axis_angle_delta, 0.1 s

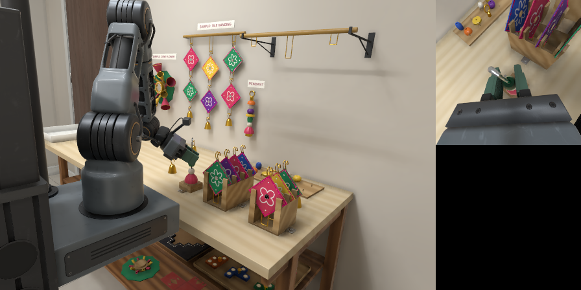R 396 93 114, 62 -56 -55, -68 -74 -2, 24. Base. Camera -228 -604 410, 71 66 -25, 69 -72 5

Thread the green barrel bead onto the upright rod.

position: 0.0 0.0 -0.8; gripper: 4.2
base: 0.0 0.0 0.0
